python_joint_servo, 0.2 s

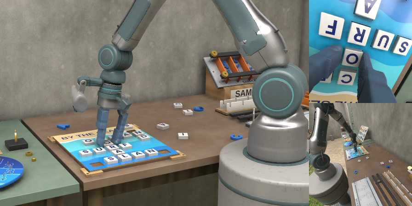R joints -26 28 119 18 28 24, 463 246 27, 5 18 -98, 24 95 19, 32. Torso joints 95. Base. Camera -692 1089 528, 71 -65 -26, -67 -74 0
arm.servo_j([-0.445, 0.483, 2.072, 0.312, 0.480, 0.419])
arm.gripper.move(0.032)
torso.move(0.095)
base.move(0.000, 0.000, 0.000)

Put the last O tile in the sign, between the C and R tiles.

arm.servo_j([-0.445, 0.462, 2.073, 0.303, 0.499, 0.431])
